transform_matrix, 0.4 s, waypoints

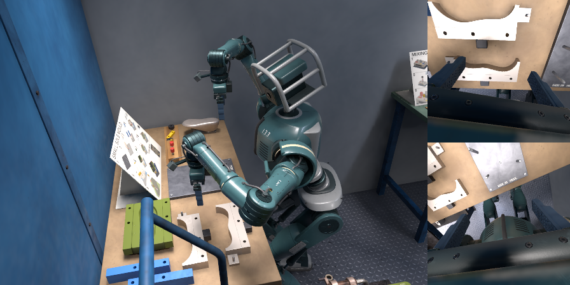R 288 -12 1162, 0 0 -100, 0 -100 0, 110. L 369 270 994, -1 -1 -100, 1 -100 1, 110. Base. Camera 223 1203 1818, 8 -83 -55, -100 -4 -8
right matrix: 1.000 -0.002 -0.001 0.288 -0.002 -1.000 0.002 -0.012 -0.001 -0.002 -1.000 1.162; gripper: 0.110
left matrix: 1.000 0.007 -0.006 0.369 0.007 -1.000 -0.012 0.270 -0.006 0.012 -1.000 0.994; gripper: 0.110
base: 0.000 0.000 0.000

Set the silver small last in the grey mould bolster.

right matrix: 1.000 -0.002 -0.001 0.311 -0.002 -1.000 0.002 -0.076 -0.001 -0.002 -1.000 1.159; gripper: 0.105
